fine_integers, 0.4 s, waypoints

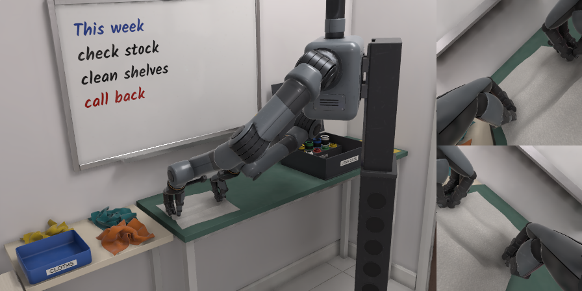R 466 42 18, 2 0 -100, 86 -52 1, 0, tips 14 42 119, 23 46 123, 6 57 121, -13 52 121. L 579 187 17, 1 0 -100, -71 70 -1, 0, tips 17 -39 124, 24 -51 125, 6 -57 125, -13 -51 121. Base. Camera -104 1509 740, 34 -89 -30, -94 -34 -5
46596,4206,1778,27297,15420,303,0,1368,4241,11929,2336,4575,12330,560,5732,12127,-1303,5223,12134,57936,18668,1725,-12042,28940,-106,0,1721,-3859,12427,2379,-5068,12484,560,-5675,12490,-1293,-5114,12114,0,0,0

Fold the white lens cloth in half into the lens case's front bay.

46673,4226,1705,27324,15431,159,0,2048,6524,10816,2145,2702,11335,560,5292,12021,-1317,4884,12128,57903,18813,1256,-12214,28893,-164,0,1713,-4759,12309,2363,-4910,12414,560,-4931,12519,-1306,-4806,12106,-2,0,8
